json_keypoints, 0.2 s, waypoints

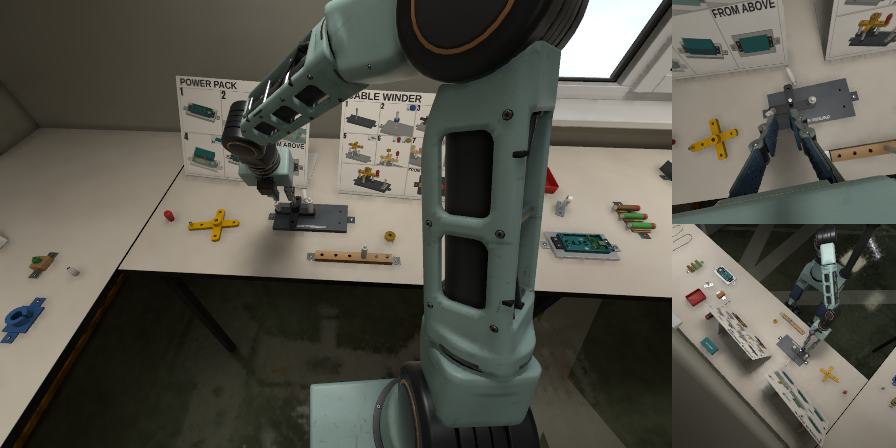R 527 231 934, 44 -4 -90, -7 -100 1, 24. Base. Camera -3 130 1428, 65 -4 -76, -6 -100 0
{"arm": {"points": [473.5, 235.9, 1041.5, 528.1, 252.8, 933.8, 525.1, 209.4, 934.2]}, "base": [0.0, 0.0, 0.000]}

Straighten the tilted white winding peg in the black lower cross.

{"arm": {"points": [472.6, 267.6, 1015.3, 534.5, 281.9, 911.3, 529.3, 238.7, 911.3]}, "base": [-0.4, 0.7, 0.000]}
